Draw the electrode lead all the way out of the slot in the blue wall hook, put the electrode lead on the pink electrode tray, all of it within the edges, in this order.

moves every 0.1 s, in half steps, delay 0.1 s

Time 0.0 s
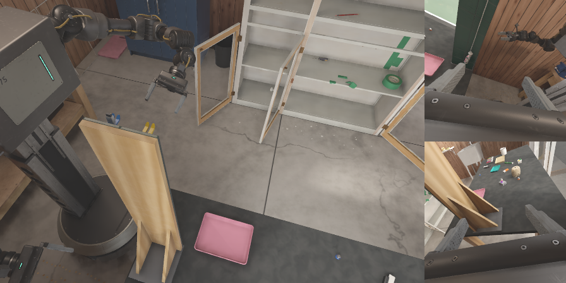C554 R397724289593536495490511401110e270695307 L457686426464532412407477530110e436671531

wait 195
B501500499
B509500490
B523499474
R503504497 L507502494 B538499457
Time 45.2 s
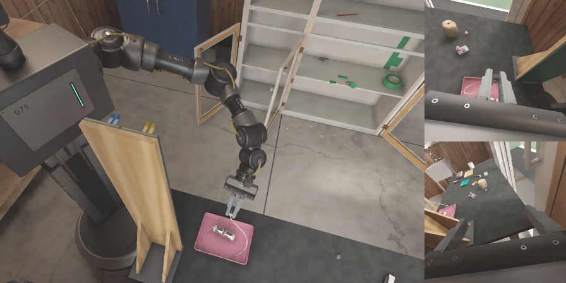C554 R390724258587536468462511408110e274695311 L520728333468561428409500541013e511661435

L457572480
L463576485504500499500
L466580488
L471582493504498499500
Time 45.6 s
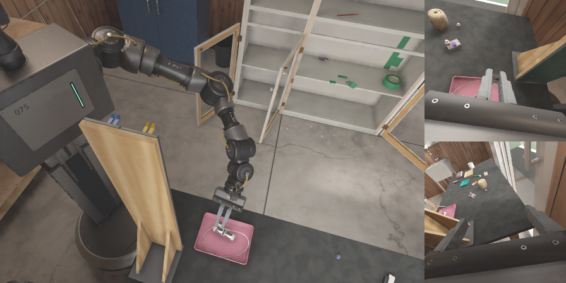C554 R390724258587536468462511408110e274695312 L511745330468563430409500541013e507669430

L476582496503498497500
L483574498
L488564501504500499500
L494540502502500499500
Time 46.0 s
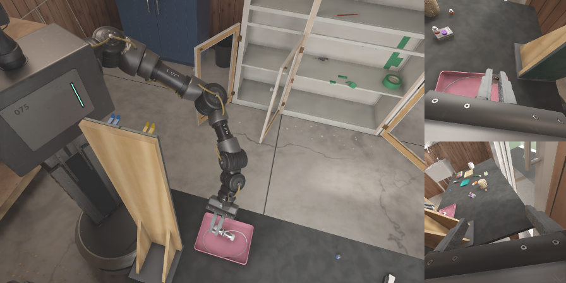C554 R390724258587536468462511408110e274695312 L508758329469565431409500540013e503677425

hold
hold
hold
hold
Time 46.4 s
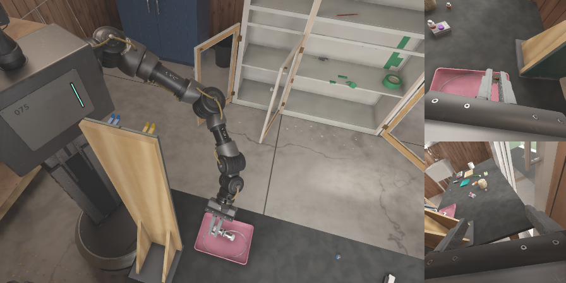C554 R390724258587536468462511408110e274695312 L508760330469565431408500540013e502678424

L498520501502500499500
L496542501
L496558501502500499500
L499562502501500498500
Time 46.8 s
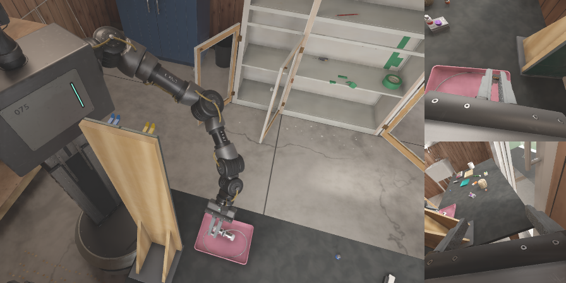C554 R390724258587536468462511408110e274695312 L507769330469566432409500541013e499681420

L499560504503500497500
L499558504
L501550504
L501544504502500499500
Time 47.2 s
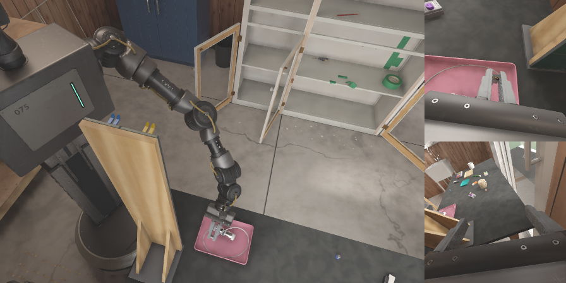C554 R390724258587536468462511408110e274695312 L507780331470567432409500541013e493687412

L502536501
L502528501
L501518502
hold
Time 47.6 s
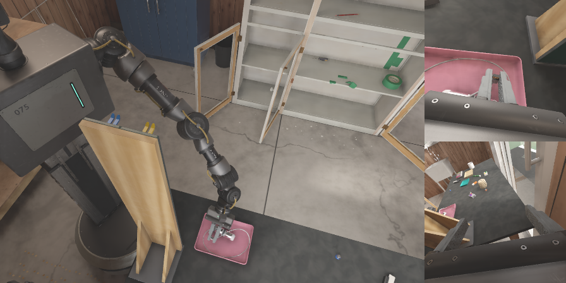C554 R390724258587536468462511408110e274695312 L507784331470568433409500541013e487691405

hold
hold
L500500500502500499527
hold
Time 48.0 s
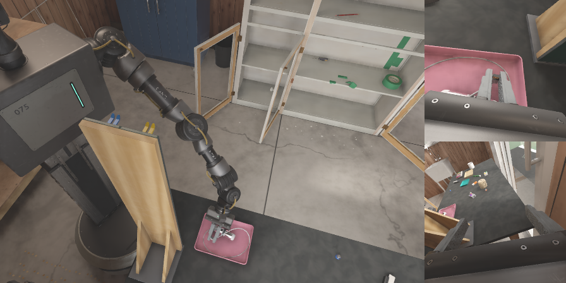C554 R390724258587536468462511408110e274695312 L507784331470568433409500541013e487691405

hold
L500500500
hold
hold
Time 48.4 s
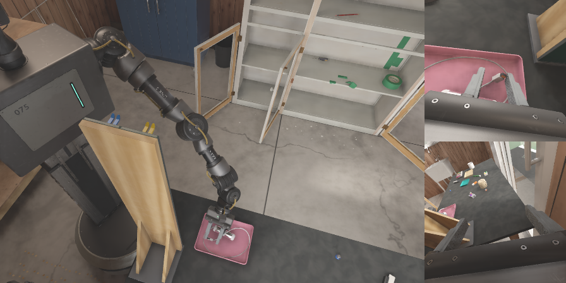C554 R390724258587536468462511408110e274695312 L507784331470568434409500541040e487691405

L501490502498500501500
L503474505
L512450515498500501500
L518430522496500501500
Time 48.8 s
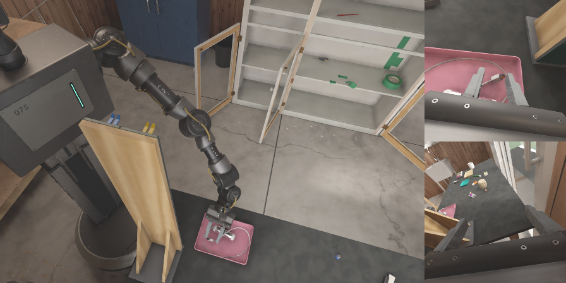C554 R390724258587536468462511408110e274695312 L508780332470568433409500541040e492688412

L529418530
L534414534497500503500
L541412539495500503500
L544416542
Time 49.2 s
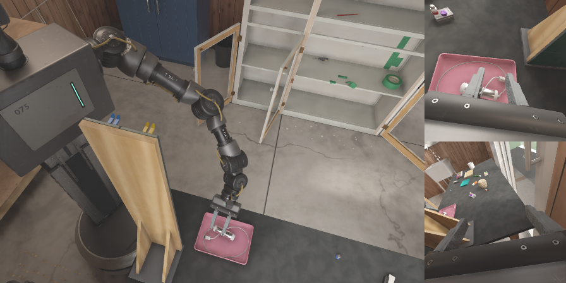C554 R390724258587536468462511408110e274695312 L515763338470566431408500540040e503678427

L546422541
L545430538496502501500
L537446531
L527460524499500502500
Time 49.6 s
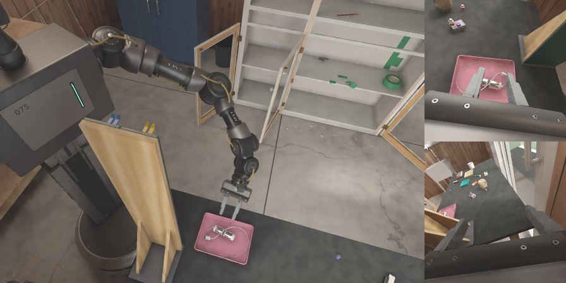C554 R390724258587536468462511408110e274695312 L524748347469564430409500541040e508669436

L516476514
L508490506
hold
hold
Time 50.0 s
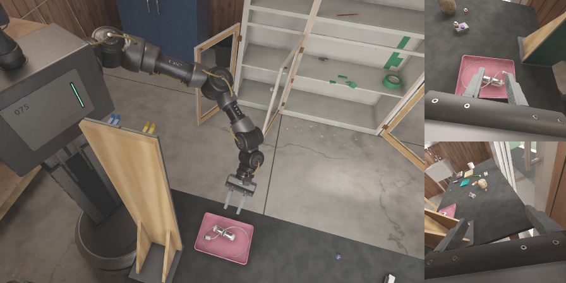C554 R390724258587536468462511408110e274695312 L526746348469564430408500540040e509667438

hold
hold
hold
hold
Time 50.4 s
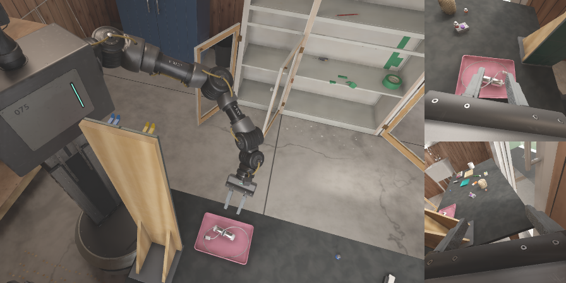C554 R390724258587536468462511408110e274695312 L526746348469564430408500540040e509667438

hold
hold
hold
hold
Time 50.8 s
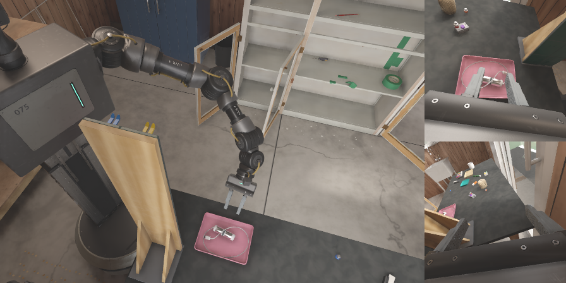C554 R390724258587536468462511408110e274695312 L526746348469564430408500540040e509667438

done
